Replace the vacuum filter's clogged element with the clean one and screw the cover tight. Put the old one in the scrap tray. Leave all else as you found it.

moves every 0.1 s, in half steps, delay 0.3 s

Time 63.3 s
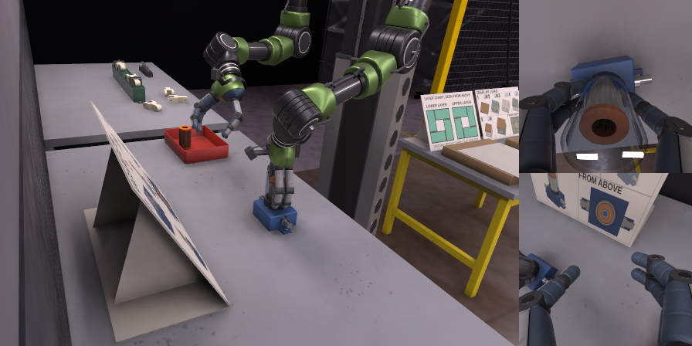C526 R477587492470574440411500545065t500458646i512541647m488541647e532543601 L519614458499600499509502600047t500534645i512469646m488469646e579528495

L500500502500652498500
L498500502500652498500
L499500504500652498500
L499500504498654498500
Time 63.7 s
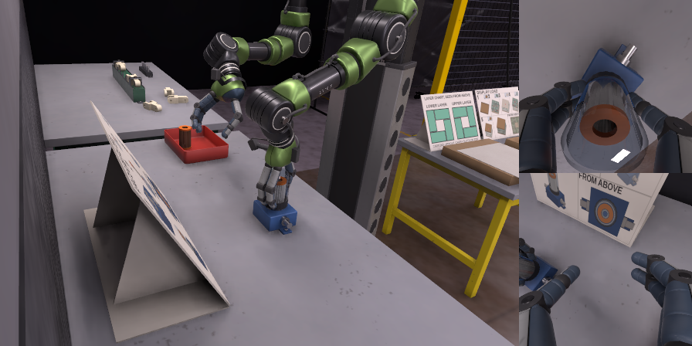C526 R477587492470574440411500545065t500458646i512541647m488541647e532543600 L519614458498600500579501561047t500534645i512469646m488469646e569522494

L499500504498654498500
L499500504498654498500
L499498504498652498500
L501498504496652499500
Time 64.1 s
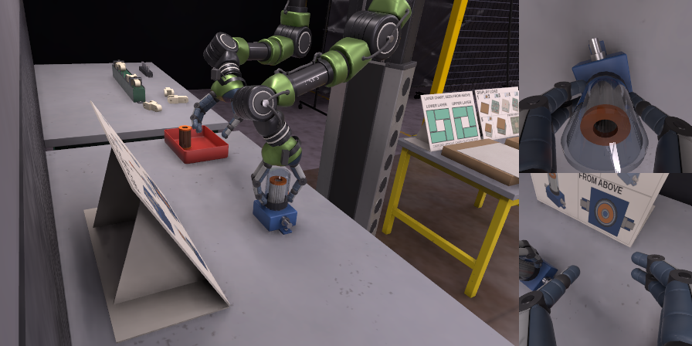C526 R477587492470574440410500545065t500458646i512541647m488541647e532543600 L519614458498600501598502483047t500534645i512469646m488470646e572527502

L501496506496652501500
L501496506496654501500
L501494506496652501500
L501494506496650501500
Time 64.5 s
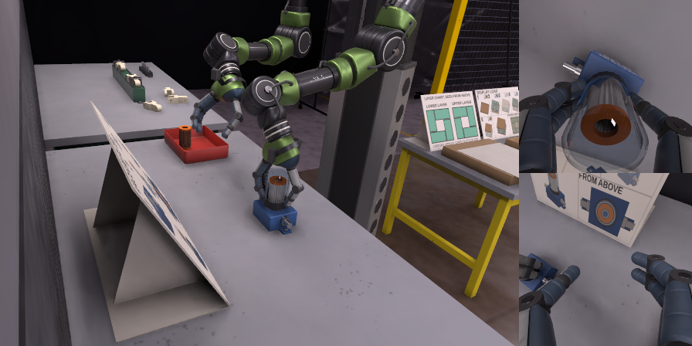C526 R477587492470574440410500545065t500458646i512541647m488541647e532543600 L519614458499600501563502422047t500534645i512469646m488470646e583535512

L501492506496646503500
L501492504496628503500
L501492504497604505500
L501490504497568505500
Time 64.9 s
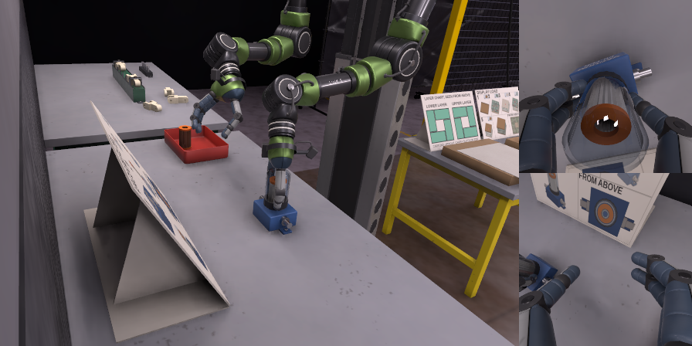C526 R477587491470574440410500545065t500458646i512541647m488541647e532543601 L519614458501600502485502401047t500535645i512470646m488470646e596540518

hold
L501490504498516502500
hold
hold
